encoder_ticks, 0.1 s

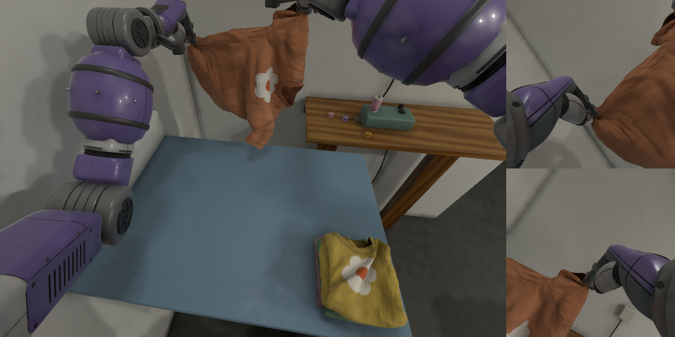R joints 110 19 -73 80 17 -61 66, 732 -16 419, 67 4 -74, 74 5 67, 0, tips 13 51 121, 23 50 126, 3 47 125, -13 47 122. L joints 70 16 -3 88 20 -55 -1, 727 247 348, 67 -5 -74, -74 5 -67, 0, tips 12 -49 121, 21 -46 124, 3 -49 126, -13 -47 122. Torso joints 458. Base. Head 8 48. Camera 152 11 543, 66 9 -74, 14 -99 0
3301,2269,1219,2961,2236,1350,2794,0,13,51,121,23,50,126,3,47,125,-13,47,122,2844,2232,2018,3047,2274,1418,2034,0,12,-49,121,21,-46,124,3,-49,126,-13,-47,122,458,0,0,2048,2139,2593

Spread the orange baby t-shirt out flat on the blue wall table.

3279,2257,1217,2902,2202,1411,2801,0,21,83,99,18,22,110,6,34,118,-13,48,122,2853,2216,2008,2982,2268,1488,2018,0,21,-83,99,18,-23,111,6,-34,117,-13,-47,122,458,0,0,2048,2139,2593
